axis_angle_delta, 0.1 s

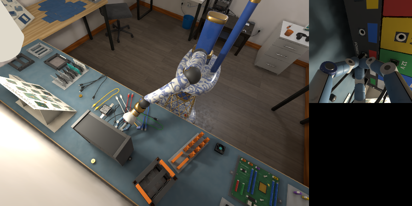R 751 -259 70, 82 -31 -49, 23 -60 77, 0, tips 0 -10 146, 5 2 145, -9 3 145. Base. Camera 963 41 953, -49 -18 -85, -45 89 7

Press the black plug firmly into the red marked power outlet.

position: 0.2 0.1 -0.1; rotation: 0.01 -0.77 0.64 0.8; gripper: 0.0; thumb: 0.0 0.6 -0.2; index: -0.4 -0.1 -0.2; middle: 0.6 -0.2 -0.2
base: 0.0 0.0 0.0
